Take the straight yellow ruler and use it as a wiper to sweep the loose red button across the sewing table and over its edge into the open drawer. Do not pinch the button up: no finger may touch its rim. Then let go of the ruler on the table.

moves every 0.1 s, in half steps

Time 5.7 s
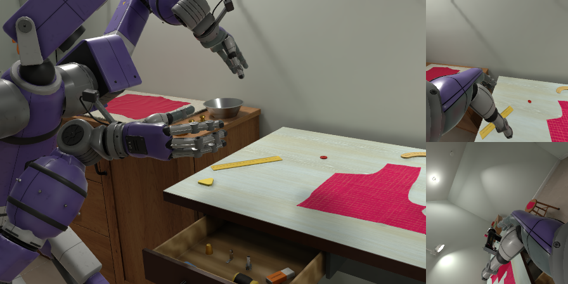C519 R492560453589487544544504411096t515488623i521606624m504606625r487607622e396616420 L515561564548588495489500401096t515512623i521394624m504394625r487393622e450512602

hold
Lm500502500
Li498500500m500519499r500511501
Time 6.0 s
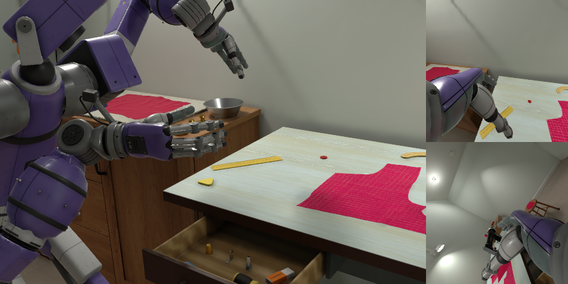C519 R492560453589487544544504411096t515488623i521606624m504606625r487607622e396616420 L515561563548588495489500401096t515512623i521394624m504396625r487394622e450512602

Li496500500m500544485r500542494
Li495500500m502555462r502563467
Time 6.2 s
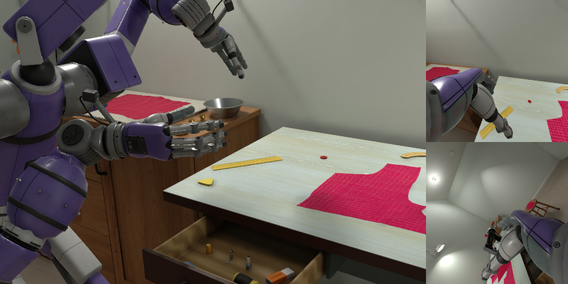C519 R492560453589487544544504411096t515488623i521606624m504606625r487607622e396616420 L515561563548588495489500401085t515512623i518394624m504429617r487424620e450512602

Lm502540457r503550448
Li498500500m502516470r502522457
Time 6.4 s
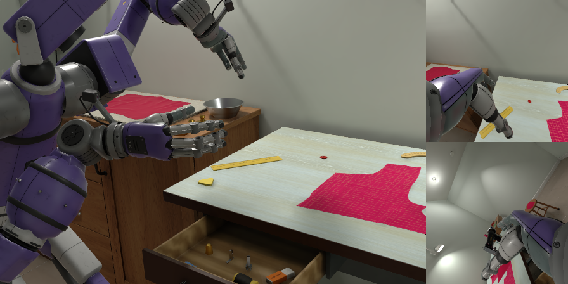C519 R492560453589487544544504411096t515488623i521606624m504606625r487607622e396616420 L515561563548588495489500401072t515512623i516396624m506455585r490460580e450512602

Lm501504488r501502478
Lm500501494r500500492
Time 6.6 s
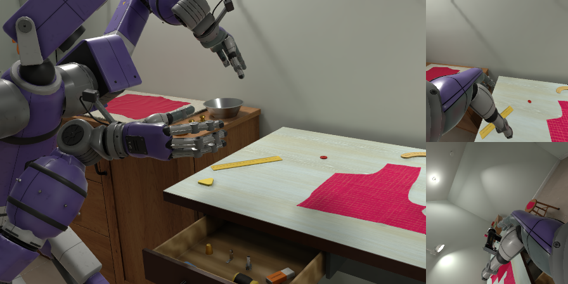C519 R492560453589487544544504411096t515488623i521606624m504606625r487607622e396616420 L515561563548588495489500401072t515512623i515395624m506457578r490460569e450512602

Li500501500m500500495r500499496
L502510504500498500500t500494502i500506502r500500498
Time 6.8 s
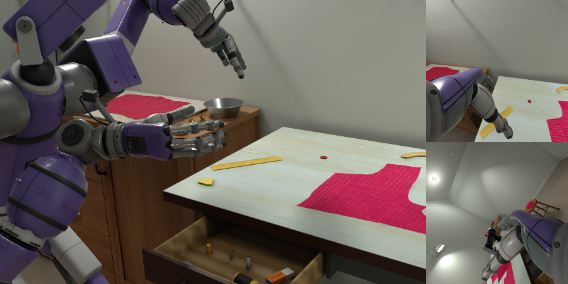C519 R492560453589487544544504411096t515488623i521606624m504606625r487607622e396616420 L515561564548588495489500401071t515512623i515396624m506456575r490460566e450512602

L509524509500494503500t500489501i500511501
L514548515499490504500t500489501i500515498
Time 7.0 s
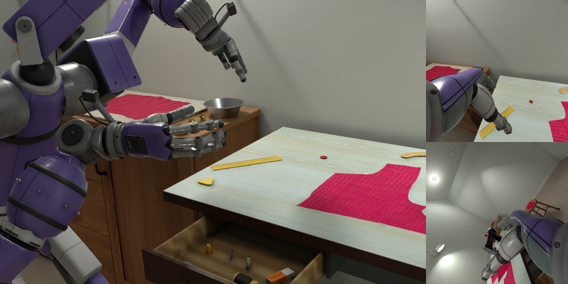C519 R492560453589487544544504411096t515488623i521606624m504606625r487607622e396616420 L517564565547588496492500400058t515504625i515405626m506456574r490460566e451512602

L518576523499486509500t500490499i500511495
L517594527499484509500t500491495i500510488
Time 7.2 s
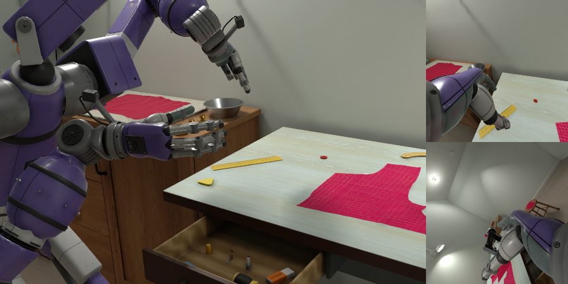C519 R492560453589487544544504411096t515488623i521606624m504606625r487607622e395616420 L518574568544590498498499400048t515498624i516413621m506456574r490460566e455514602

L513602527500482507500t500489489i501511485
L505606524500482507500t501488484i500504493
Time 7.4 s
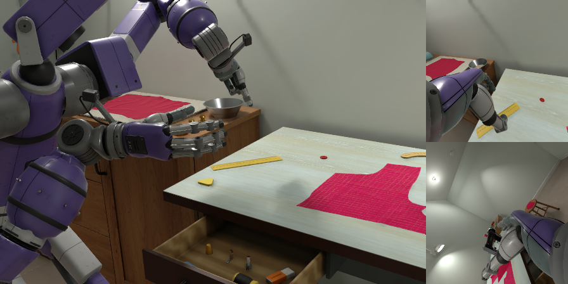C519 R492560453589487544544504410096t515488623i521606624m504606625r487607622e396616420 L520585571541591501505499400036t516490617i516421611m506456574r490460566e460517602

L496606522500484510500t500495491i500503494
L488606521499484509500t500496493
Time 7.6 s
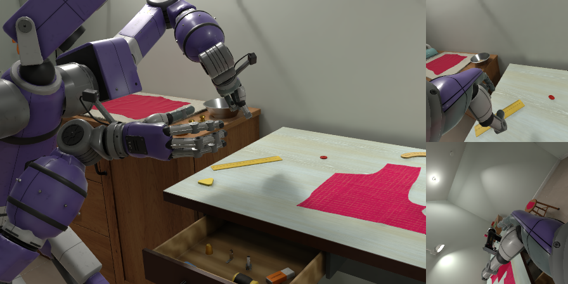C519 R492560453589487544544504410096t515488623i521606624m504606625r487607622e396616420 L519597573538593503511499401032t516486610i516422609m506456574r490460566e466521602

L482602519500484507500t499498500i500503499
L474600516500484507500t500492498i501507499m500500497r500499498
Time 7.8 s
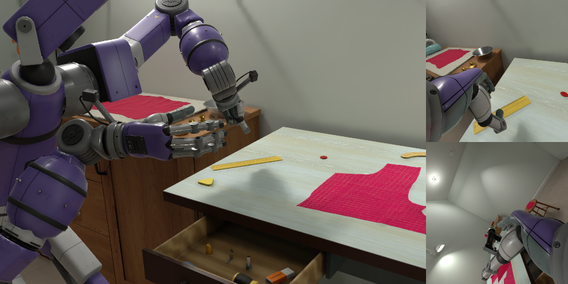C519 R492560453589487544544504410096t515488623i521606624m504606625r487607622e396616420 L516609575535594505517499401029t516484609i516423609m506456574r490460566e470526602

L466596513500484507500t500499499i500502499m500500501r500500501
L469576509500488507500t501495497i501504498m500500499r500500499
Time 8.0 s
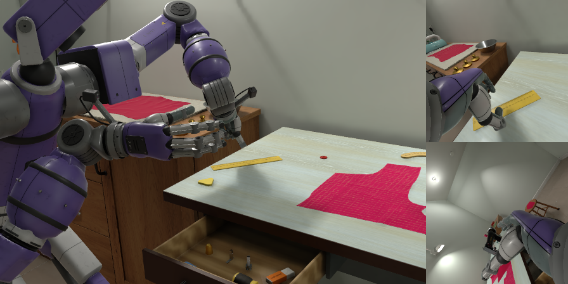C519 R492560453589487544544504410096t515488623i521606624m504606625r487607622e396616420 L512619576532594507522500403025t516481608i516426607m506456573r490460566e474532602

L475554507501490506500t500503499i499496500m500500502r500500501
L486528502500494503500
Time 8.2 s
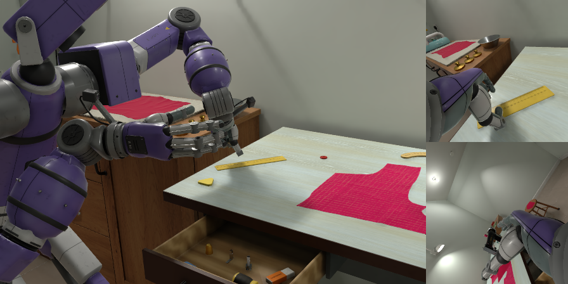C519 R492560453589487544544504410096t515488623i521606624m504606625r487607622e396616420 L510623577530595508526500403025t516481607i516425607m506456574r490460565e477536602

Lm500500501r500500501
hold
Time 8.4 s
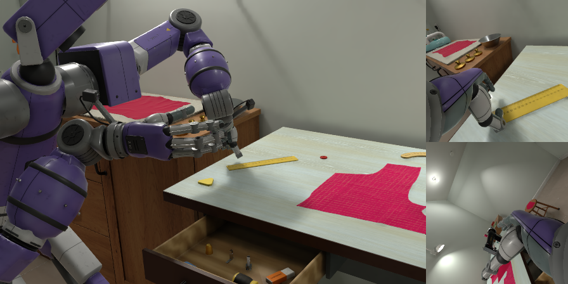C519 R492560453589487544544504411096t515488623i521606624m504606625r487607622e396616420 L510624577530595508526500403029t516483607i516423608m506456574r490460566e477538602

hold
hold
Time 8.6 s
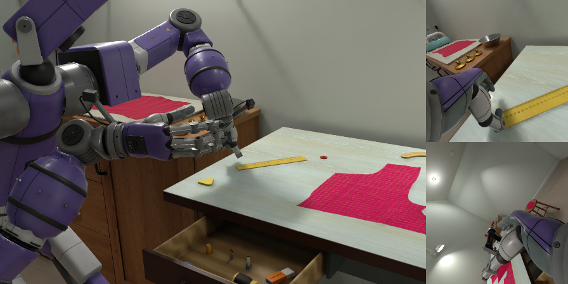C519 R492560453589487544544504411096t515488623i521606624m504606625r487607622e396616420 L510624577530595508526500403029t516483607i516423608m506456574r490460566e477537602

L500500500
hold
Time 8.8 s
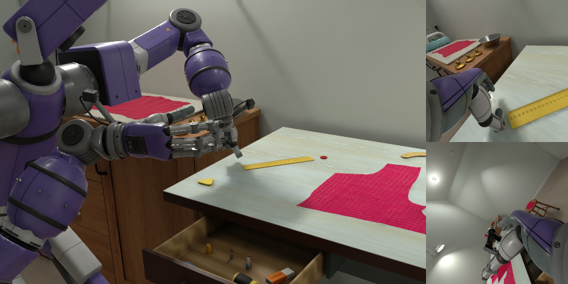C519 R492560453589487544544504411096t515488623i521606624m504606625r487607622e396616420 L510624577530595508526500403029t516483607i516423608m506456574r490460566e477537602

L503500500
L514500498
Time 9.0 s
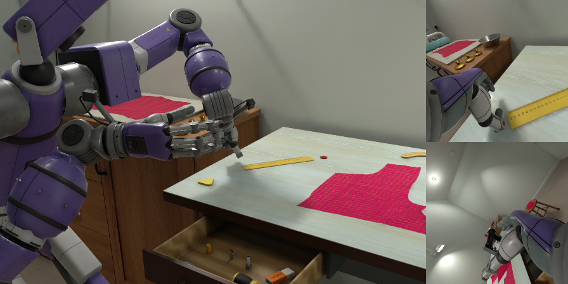C519 R492560453589487544544504411096t515488623i521606624m504606625r487607622e396616420 L510624577530595508526500403029t516483607i516423608m506456574r490460566e477538602

L529504494
L548516488500502497500
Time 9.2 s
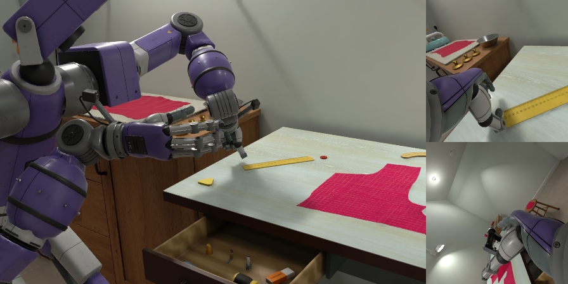C519 R492560453589487544544504410096t515488623i521606624m504606625r487607622e396616420 L514625576530595508526500403029t516483607i516423608m506456574r490460566e478540602

L557530486
L543538492
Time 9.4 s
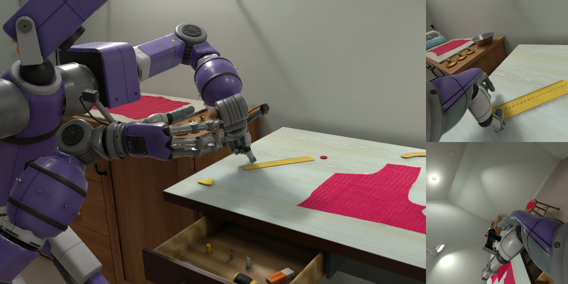C519 R492560453589487544544504410096t515488623i521606624m504606625r487607622e396616420 L520628575531595508525500403029t516483607i516423608m506456574r490460566e480548603

L522538496
L508530499
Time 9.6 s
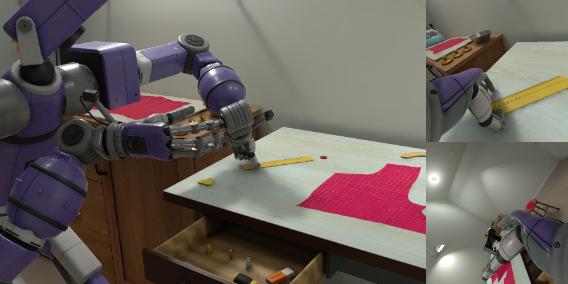C519 R492560453589487544544504410096t515488623i521606624m504606625r487607622e396616420 L522632574531595508525500403029t516483607i516423608m506456574r490460566e481555603

L501520498
hold
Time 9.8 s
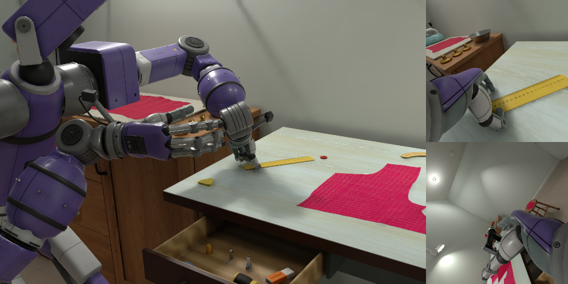C519 R492560453589487544544504411096t515488623i521606624m504606625r487607622e396616420 L522632574532595507525499403027t517482606i516423608m506456574r490460566e481557603

hold
L500510503t498503500
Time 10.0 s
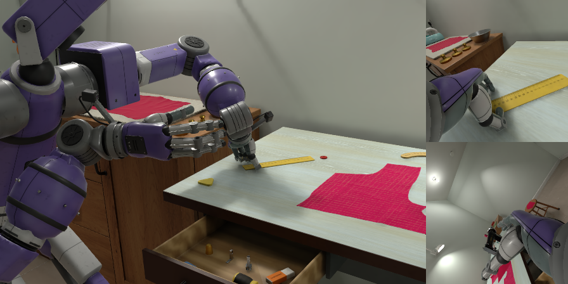C519 R492560453589487544544504411096t515488623i521606624m504606625r487607622e395616420 L522632574532595507525499403027t517482606i516423608m506456574r490460566e481556603

L503496502
L509480501503502500500
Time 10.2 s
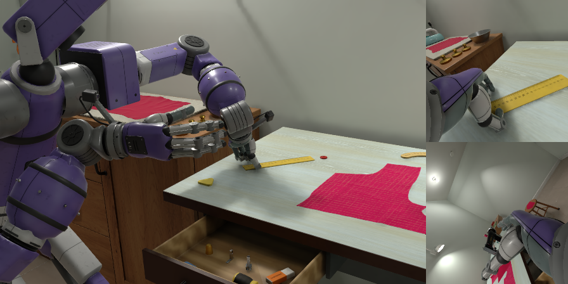C519 R492560453589487544544504411096t515488623i521606624m504606625r487607622e395616420 L523632574531595507525499403029t516484607i516423608m506456574r490460566e481556603

L530456497t499502500
L546444494501502498500t501500500
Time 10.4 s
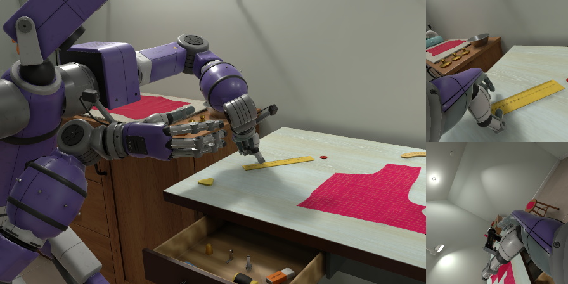C519 R492560453589487544544504410096t515488623i521606624m504606625r487607622e396616420 L527626574532594508524500403030t515484607i516423608m506456574r490460566e481555603

L548468495
L535498496t500499500
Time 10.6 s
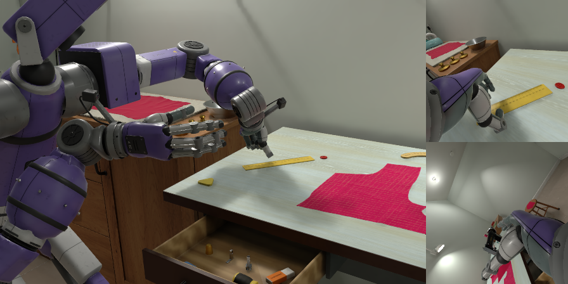C519 R492560453589487544544504411096t515488623i521606624m504606625r487607622e396616420 L532624573532595507524500403029t516484607i516423608m506456574r490460566e481559603

L518506498
hold
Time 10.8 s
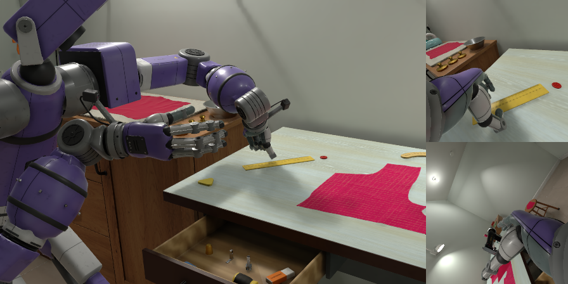C519 R492560453589487544544504411096t515488623i521606624m504606625r487607622e396616420 L533624573532594508524500403029t516483607i516423608m506456574r490460566e482564602

hold
hold
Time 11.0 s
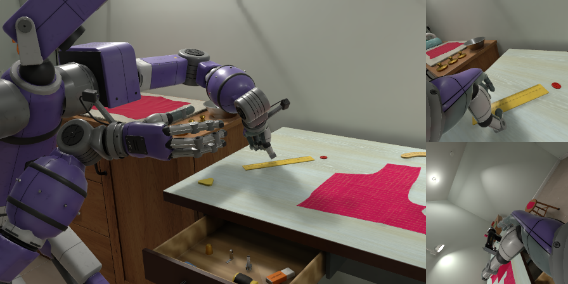C519 R492560453589487544544504411096t515488623i521606624m504606625r487607622e396616420 L533624573532594508524500403029t516483607i516423608m506456574r490460566e482565602

L502514501
L503530502
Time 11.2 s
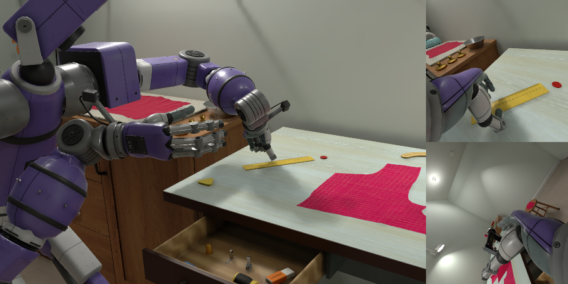C519 R492560453589487544544504411096t515488623i521606624m504606625r487607622e396616420 L533626573532594508524500403029t516483607i516423608m506456574r490460566e482566602

L503540502
L502542501
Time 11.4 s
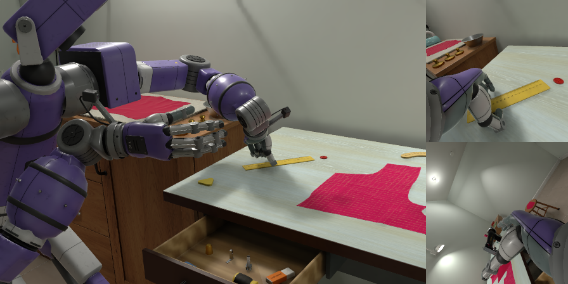C519 R492560453589487544544504411096t515488623i521606624m504606625r487607622e396616420 L534631573532594508524500403029t516483607i516423608m506456574r490460566e481569602

L500532500
L500520500
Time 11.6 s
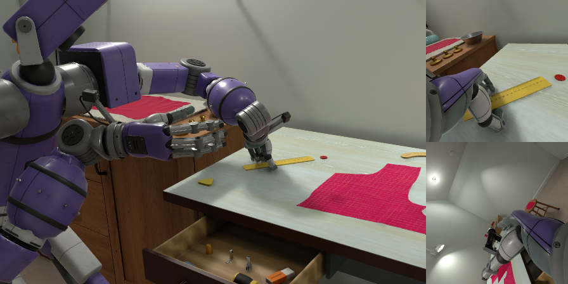C519 R492560453589487544544504411096t515488623i521606624m504606625r487607622e396616420 L534633573533594508524500403028t516483607i516423607m506456574r490460566e481572602

L500514500t500501500
L500514500
hold
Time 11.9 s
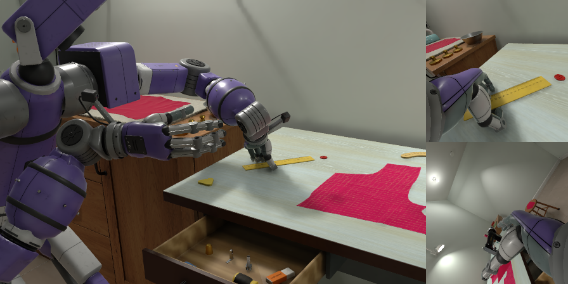C519 R492560453589487544544504411096t515488623i521606624m504606625r487607622e395616420 L534633573533594507524499403028t516482606i516423607m506456574r490460566e481572602

Lt500502501
Lt500498501i500502501
Lt501496500i501505500
Lt500495500
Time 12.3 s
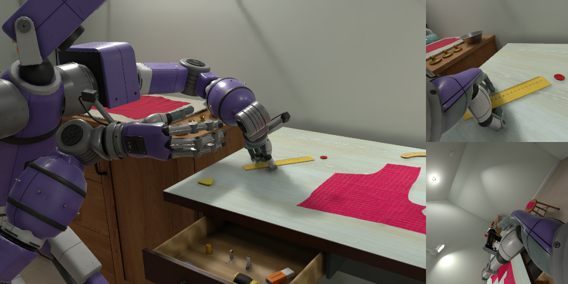C519 R492560453589487544544504411096t515488623i521606624m504606625r487607622e395616420 L534633573533594507523499403026t517481606i516425607m506456574r490460566e481572602

Lt500496500i500504501
Li500504501
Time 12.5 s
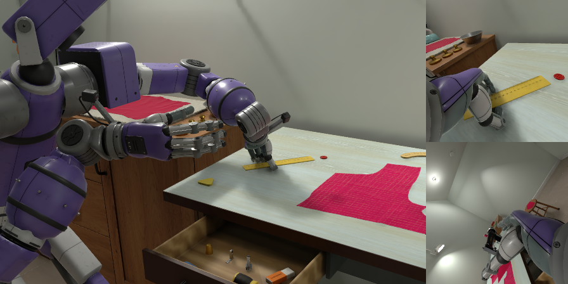C519 R492560453589487544544504411096t515488623i521606624m504606625r487607622e395616420 L534633573533594507523499403023t517480606i517428607m506456574r490460566e481572602

Li500504501
Lt499502501i501504501
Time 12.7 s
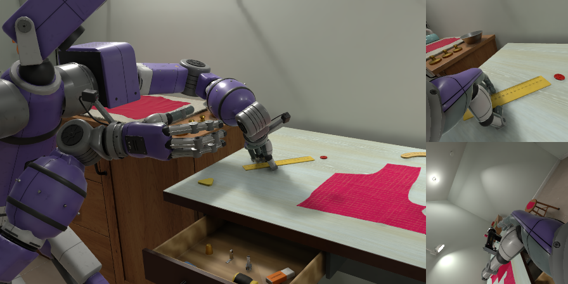C519 R492560453589487544544504411096t515488623i521606624m504606625r487607622e395616420 L534633573533594507524499403020t518479606i517431607m506456574r490460566e481572602

Li500504501
Li500504501
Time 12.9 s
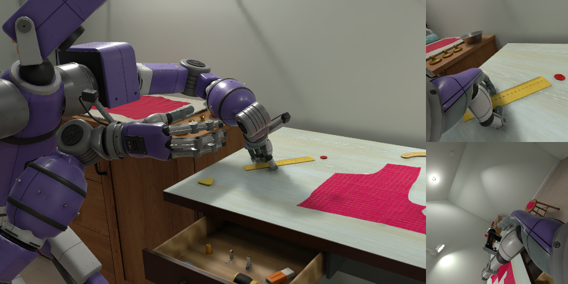C519 R492560453589487544544504411096t515488623i521606624m504606625r487607622e396616420 L534633573533594508524499403020t518479606i518433607m506456574r490460566e481572602

Li500504501
Li501504501
Lt499499500i500501500
Lt499497500i500502499m500500497r500500497
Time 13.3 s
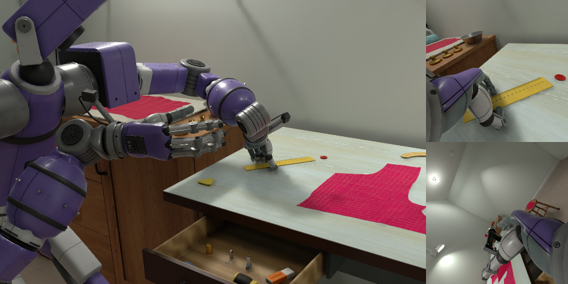C519 R492560453589487544544504411096t515488623i521606624m504606625r487607622e396616420 L534633573533594508524500403019t518480606i518435607m506456574r490460566e481572602

hold
Lt499497500i500504499m500500497r500500497
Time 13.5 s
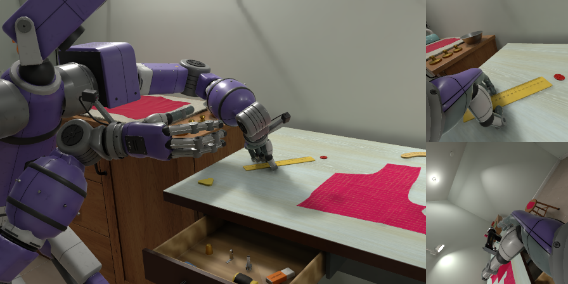C519 R492560453589487544544504411096t515488623i521606624m504606625r487607622e396616420 L534633573533594508524499403019t518478606i518434607m506456572r490460563e481572602

Lm500500497r500500497
hold
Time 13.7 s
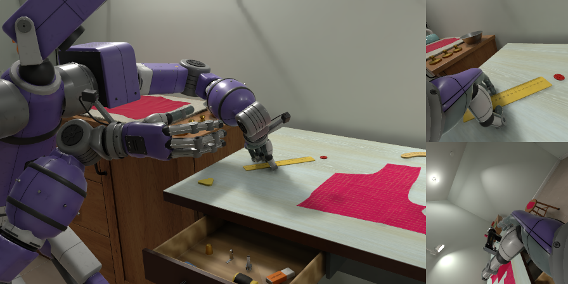C519 R492560453589487544544504411096t515488623i521606624m504606625r487607622e396616420 L534633573533594507523499403018t518478606i517433607m506456570r490460562e481572602

Lm500500497r500500497
hold
R502500501 Lm500500497r500499498
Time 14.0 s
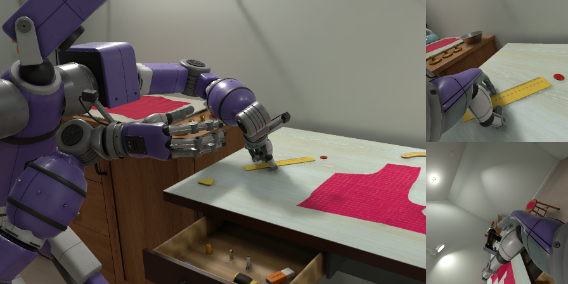C519 R492560453589487544544504411096t515488623i521606624m504606625r487607622e396616420 L534633573533594507523499403018t518478606i517433607m506456568r490460559e481572602

R502492501e503520537 L499504502e501496498
R500476503e506530573 L499490502e500484500
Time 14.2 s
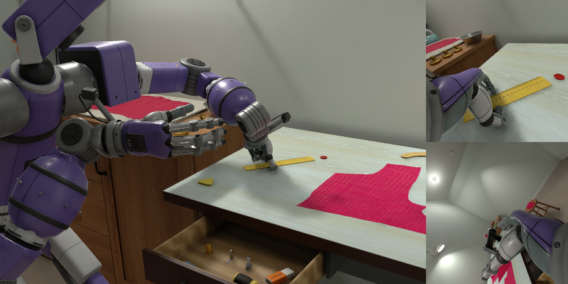C519 R492559453589487544545504411096t515488623i521606624m504606625r487607622e396618423 L534633573532594507523500403018t518478607i517434608m506456566r490459559e481572602

R500464503e507518589 L500470503500498500500e497474500
R498452499e512500590 L500452500t499499499i500503499e497462500
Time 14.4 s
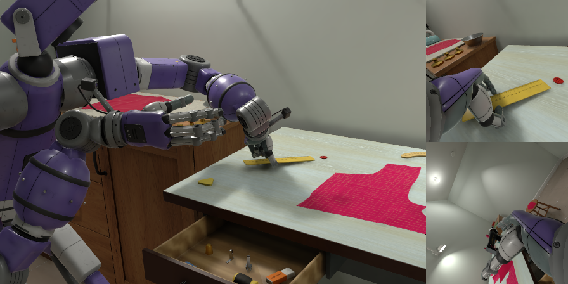C519 R492554453589487544545504411096t515488623i521606624m504606625r487607622e397620432 L534629573533594507524499403018t517478607i517434608m506456566r490459559e481569602

R498444499e520486586 L500442500501500498500m500500501r500500501e498456503
R500450500e514478569 L500448500e496460502
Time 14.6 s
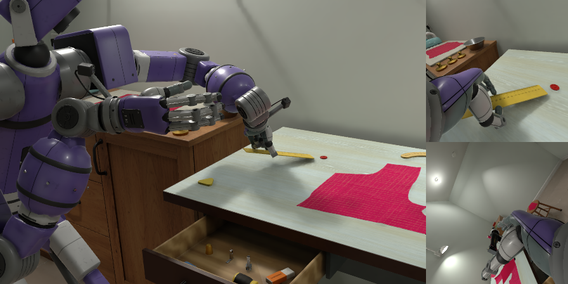C519 R492547453589487544545504411096t515488623i521606624m504606625r487607622e399618441 L534622573533594508524499403018t517478607i517434608m506456566r490459559e481564602

R502458501498500499500e507474555 L500458500m500500502e497464500
R500460500e505472548 L500460500e497466500
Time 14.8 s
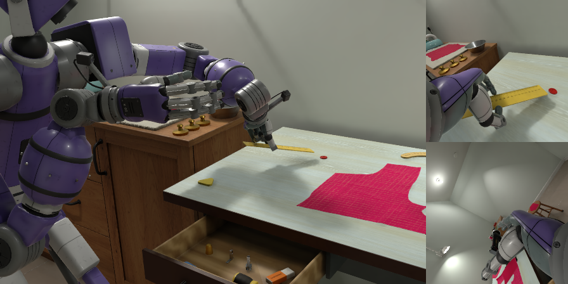C519 R492543453589487544545503411096t515488623i521606624m504606625r487607622e400615447 L534618573533594508524500403018t517478607i517434608m506456567r490459560e481560602

R500460500e507468545 L500458500e497466500
R500456500e509464546 L500458500e497464500
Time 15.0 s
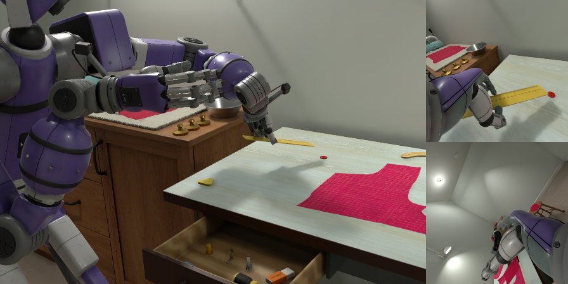C519 R492538453589487544545503411096t515488623i521606624m504606625r487607622e401612452 L534613573533594508524500403018t517478607i517434608m506456568r490459560e480556602

R501458498e508464547 L500458500e497466500
R501462498e507464552 L500460500e497466500
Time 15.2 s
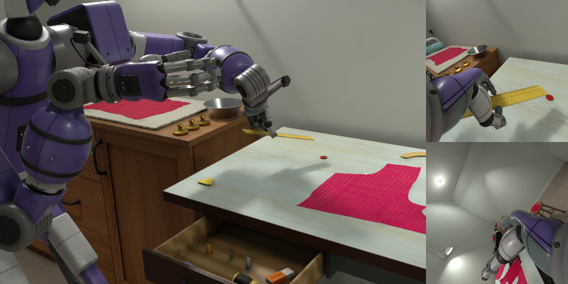C519 R492534453589487544545503411096t515488623i521606624m504606625r487607622e402607457 L534608573533594508524500403018t517478607i517434608m506456568r490459560e480552602

R500468500502502501500e502464556 L500466500e498468499
R500480500e495468555 L500478500e497476498
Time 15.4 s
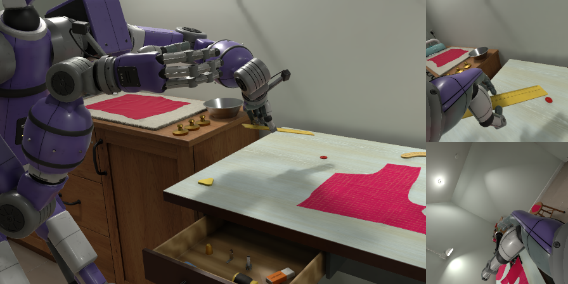C519 R492530453589487544544504410096t515488623i521606624m504606625r487607622e403603463 L534605573533594508524500403018t517478607i517434608m506456568r490459560e480549602

Re497482549 L499492502e498486499
R501502498 L497502500
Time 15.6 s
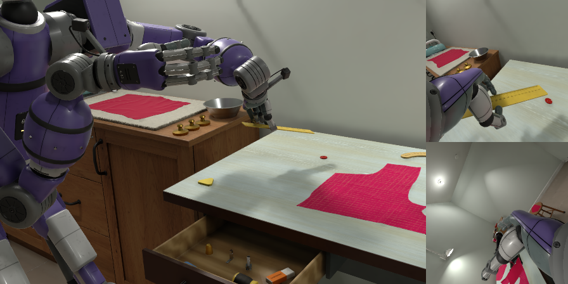C519 R492531453589487543544504410096t515488623i521606624m504606625r487607622e402601468 L534605574533594508524500403018t517478607i517434608m506456568r490459560e480547602

hold
L501496498500500500500
